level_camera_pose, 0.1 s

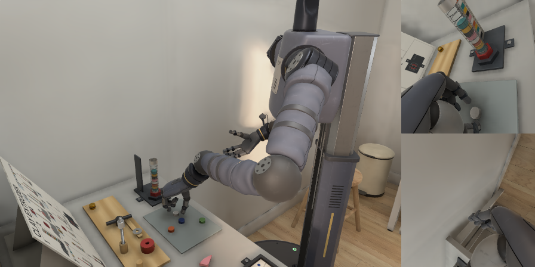R 125 543 1222, -97 -11 -22, -17 95 26, 96, tips 15 -12 123, 21 106 124, 4 106 125, -13 107 122, -28 104 102. L -81 607 824, 0 100 0, 97 0 -26, 18, tips 15 -24 125, 15 -71 126, 6 -43 74, -10 -40 66, -22 -39 59. Base. Camera 638, 0 38 93, 100 0 0
R531636556403489478483595526096t500500500i500500500m500500500r500500500l500500500 L480652456500600500597500474018t500500500i500500500m500500500r500500500l500500500 B500500500

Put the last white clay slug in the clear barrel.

L480654456t500501500i499500500m500499500r500499499
